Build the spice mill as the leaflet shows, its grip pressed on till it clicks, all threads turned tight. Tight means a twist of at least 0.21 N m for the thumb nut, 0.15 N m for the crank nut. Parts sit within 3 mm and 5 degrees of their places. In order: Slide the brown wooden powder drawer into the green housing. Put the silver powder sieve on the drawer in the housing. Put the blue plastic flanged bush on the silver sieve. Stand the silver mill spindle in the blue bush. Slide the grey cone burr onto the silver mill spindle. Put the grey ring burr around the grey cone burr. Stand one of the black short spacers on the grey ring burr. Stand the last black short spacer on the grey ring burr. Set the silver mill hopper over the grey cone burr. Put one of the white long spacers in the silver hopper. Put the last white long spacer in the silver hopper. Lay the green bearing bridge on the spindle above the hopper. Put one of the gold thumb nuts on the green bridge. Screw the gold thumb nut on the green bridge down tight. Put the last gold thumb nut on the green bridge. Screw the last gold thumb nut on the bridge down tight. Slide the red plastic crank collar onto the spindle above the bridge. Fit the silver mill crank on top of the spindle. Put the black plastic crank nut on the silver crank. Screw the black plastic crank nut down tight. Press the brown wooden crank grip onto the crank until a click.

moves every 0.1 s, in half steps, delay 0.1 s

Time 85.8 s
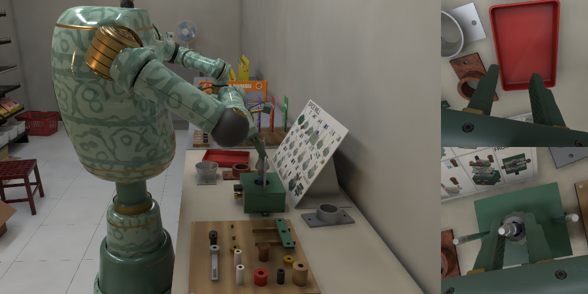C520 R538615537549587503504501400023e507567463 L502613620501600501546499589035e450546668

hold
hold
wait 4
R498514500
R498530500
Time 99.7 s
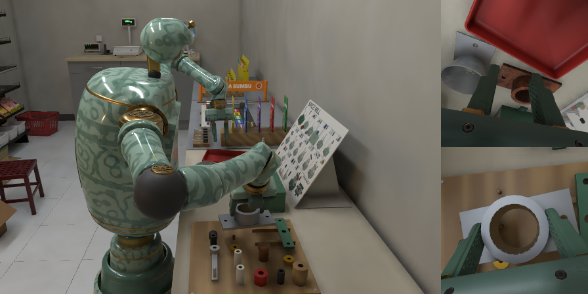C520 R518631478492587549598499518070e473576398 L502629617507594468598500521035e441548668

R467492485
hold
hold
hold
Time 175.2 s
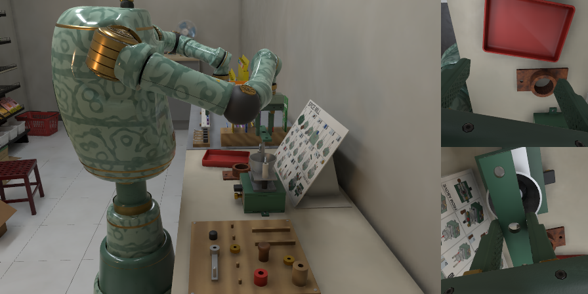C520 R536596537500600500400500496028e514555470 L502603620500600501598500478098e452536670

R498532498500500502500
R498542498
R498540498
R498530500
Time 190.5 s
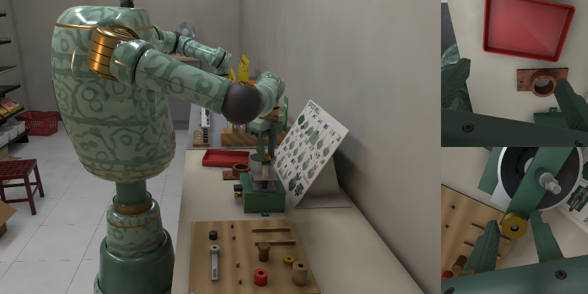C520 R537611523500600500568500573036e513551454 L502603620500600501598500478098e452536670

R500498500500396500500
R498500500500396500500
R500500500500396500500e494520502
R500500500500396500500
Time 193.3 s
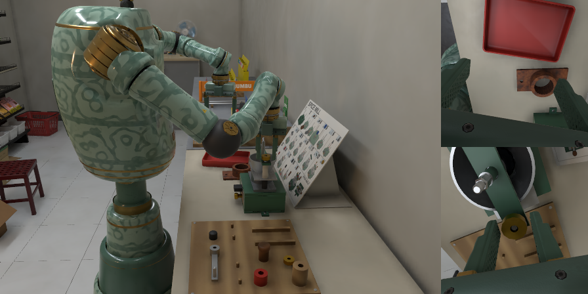C520 R537611523500600500599500489036e502573462 L502603620500600501598500478098e452536670

hold
R498500500500500500464
hold
R500500500
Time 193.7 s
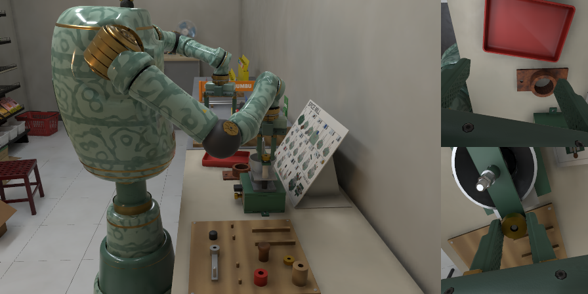C520 R537611523500600499599500489025e502573462 L502603620500600501598500478098e452536670

hold
R500500500500524500500
R500500500500566500500
R500500498500594500500e506490490
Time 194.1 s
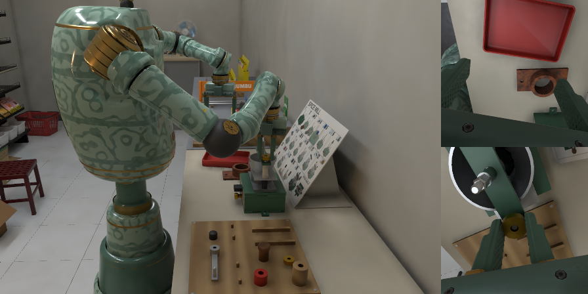C520 R537611523499600500594500467025e503572461 L502603620500600501598500478098e452536670

R500500498500602500500
R500500498500604500500
R500500500500604498500e506486492
R500500500500604500500
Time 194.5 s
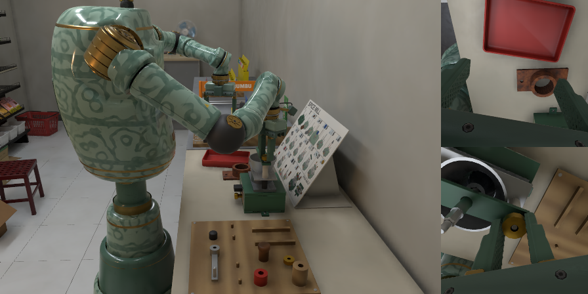C520 R537611523499600500544500410025e505569459 L502603620500600501598500478098e452536670

R500500500500604500500
R500500498500604500500e506488492
R500500498500604500500
R500500498498604500500
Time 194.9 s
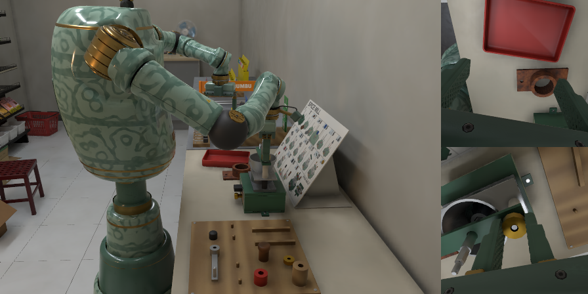C520 R537611523499600500468500405025e507566457 L502603620500600501598500478098e452536670

R500500498500604500500
R500500498500604500500e506490496
R500500498498604500500
R500500498498606500500
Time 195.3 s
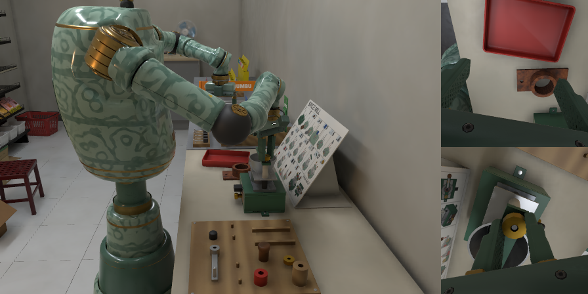C520 R537611523500600501415500447025e508563456 L502603620500600501598500478098e452536670

R500500498500604500500
R500500498500604500500e504488498
R500500498498604500500
R500500498498604500500
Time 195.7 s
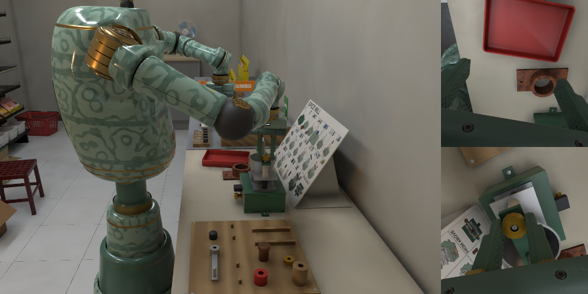C520 R537611523500600501403500523025e509560455 L502603620500600501598500478098e452536670

R500500498500604500500
R500500498500604500500e504490498
R500500498500604500500
R500500498500604500500
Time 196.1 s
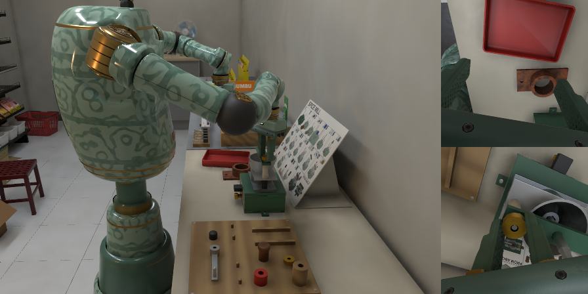C520 R537611523500600500447500585025e510557455 L502603620500600501598500478098e452536670

R500500498500604500500
R500500498500604500500
R500500498500606500500e504488498
R500500498500606500500
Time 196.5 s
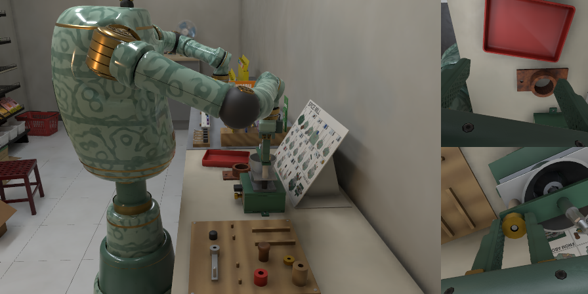C520 R537611523500600500523500597025e512553454 L502603620500600501598500478098e452536670

R500500498500604500500
R500500498500580500500
R500500498500538500500
R500500498500510500500
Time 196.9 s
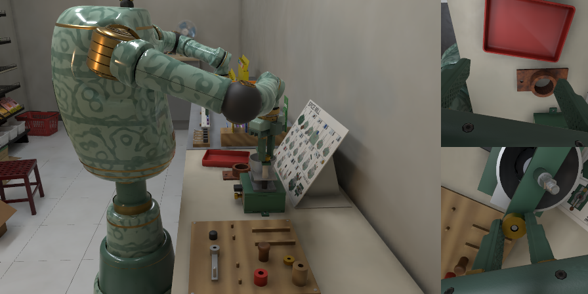C520 R537611523500600500578500563025e513550454 L502603620500600501598500478098e452536670

hold
hold
R500500498500500500511
hold
R500500498500498500500
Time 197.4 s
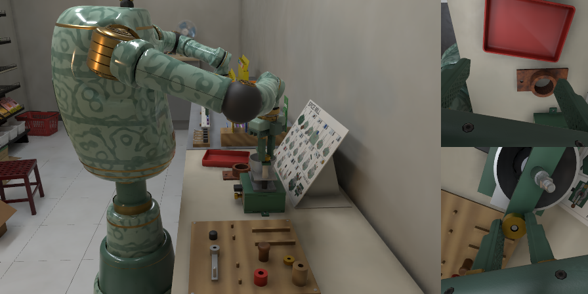C520 R537611523500600500579500562034e513550454 L502603620500600501598500478098e452536670

hold
R498498502500476500500
R498498502500434500500
R498500500500406500500e494520500
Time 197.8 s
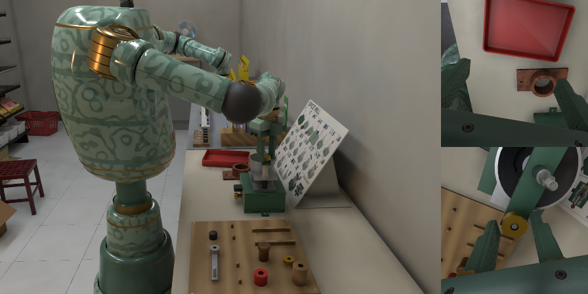C520 R537611522500600500574500567036e513550454 L502603620500600501598500478098e452536670

R498500500500398500500
R500500500500396500500
R500498500500396500500
R500498500500396500500
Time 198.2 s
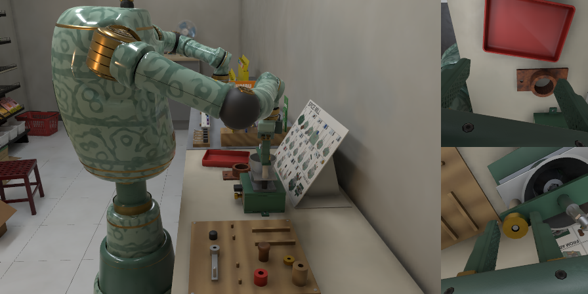C520 R537611523500600500500500600036e512554454 L502603620500600501598500478098e452536670

R500500500500396500500e492520504
R500500500500396500500
R498500500500396500500
R498500500500394500500
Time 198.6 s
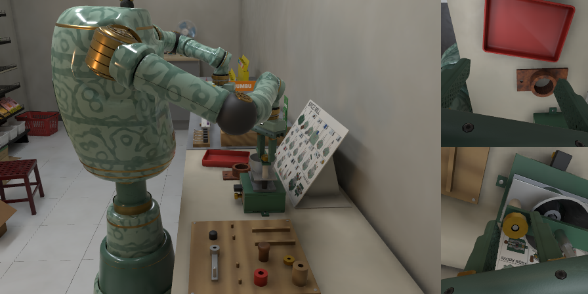C520 R537611523500600500429500570036e510558455 L502603620500600501598500478098e452536670

R500500500500396500500e494518504
R500500500500396500500
R498498500500396500500
R498498500500396500500
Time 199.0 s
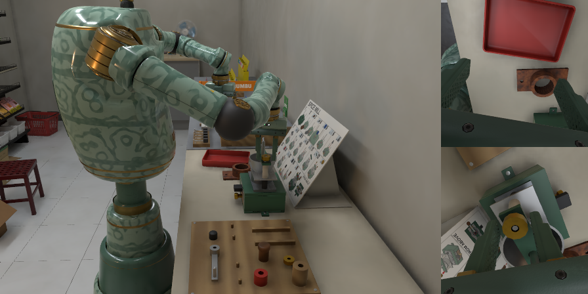C520 R537611523500600500400500509036e509560455 L502603620500600501598500478098e452536670

R500500500500396500500e492518506
R500500500500396500500
R498500500500396500500
R500498500500396498500
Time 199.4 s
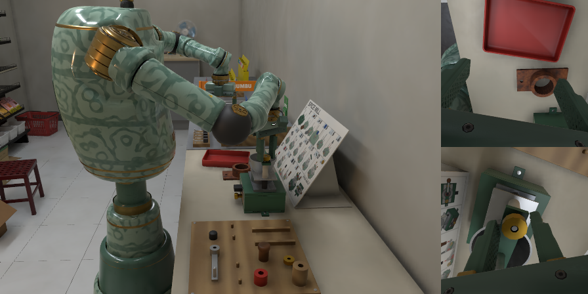C520 R537611523499600500430500429036e508564457 L502603620500600501598500478098e452536670

R500500500500396498500e490518508
R500498500500396500500
R498500498500396500500
R498500500500398500500e492518508
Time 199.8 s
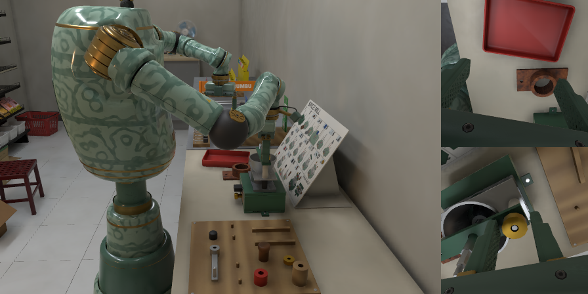C520 R537611523500600500501500400036e506567458 L502603620500600501598500478098e452536670

R500500500500398500500
R500500500500396500500
R500498500500396500500
R498500500500396500500e489518512
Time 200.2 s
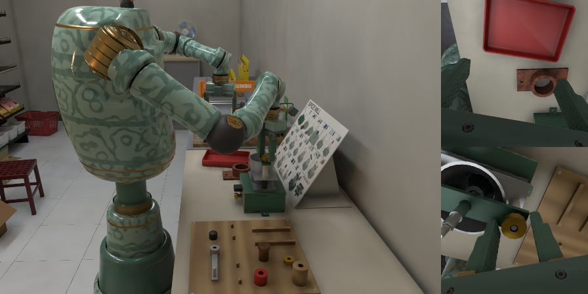C520 R537611523499600500564500423036e504570459 L502603620500600501598500478098e452536670

R500500500500396500500
R498500500500420500500
R500498500500462500500
R500500498500490500500
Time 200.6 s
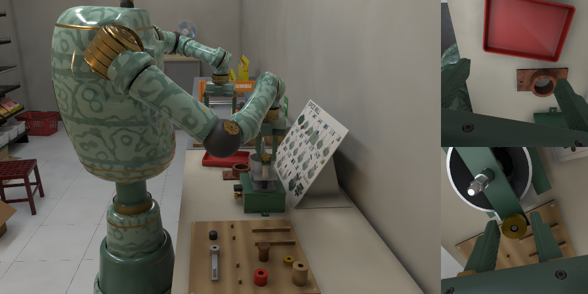C520 R537611523499600500599501487036e503573461 L502603620500600501598500478098e452536670

hold
hold
R498498500500502500464
hold
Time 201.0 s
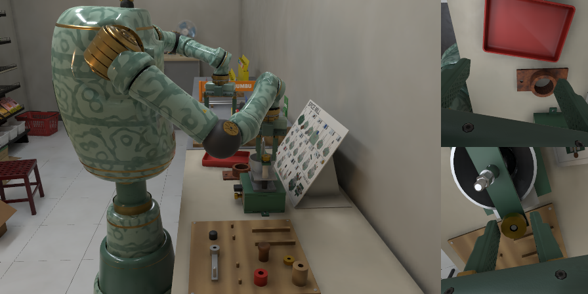C520 R537611522499600500599501489031e503573461 L502603620500600501598500478098e452536670

hold
hold
R500498500500522500500
R500500500500564500500e504494496
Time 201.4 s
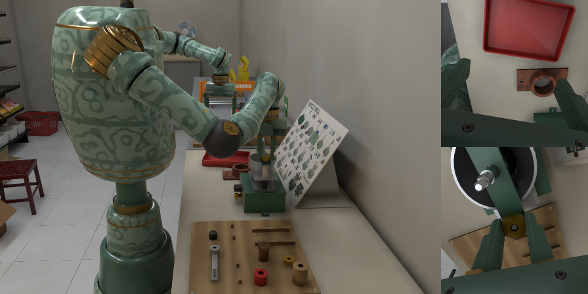C520 R537611523499600500599501486025e503573461 L502603620500600501598500478098e452536670

R500500500500594500500
R500500500500604500500
R500500500500604500500e506486492
R500500500500604500500
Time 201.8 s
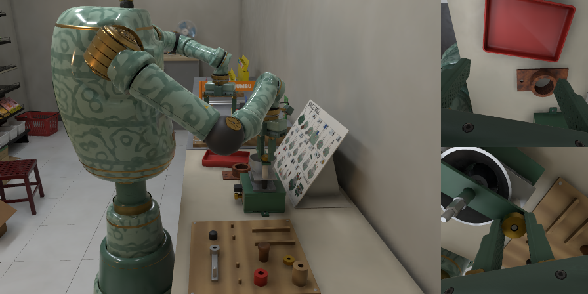C520 R537611523499600500560501420025e504570459 L502603620500600501598500478098e452536670

R500500500500604500500
R500500500500604500500e508488494
R500500500498604500500
R500500500498604500500
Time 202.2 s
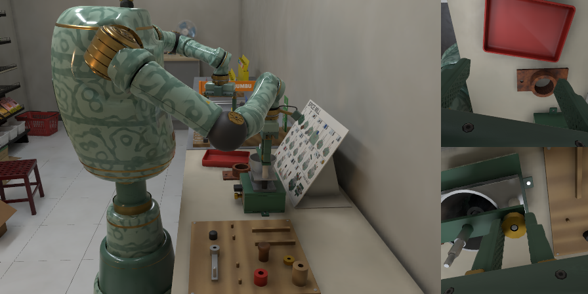C520 R537611523499600500486500401025e506567458 L502603620500600501598500478098e452536670

R500500498500604500500e506488494
R500500498500604500500
R500500498498606500500
R500500498498606500500e506486496
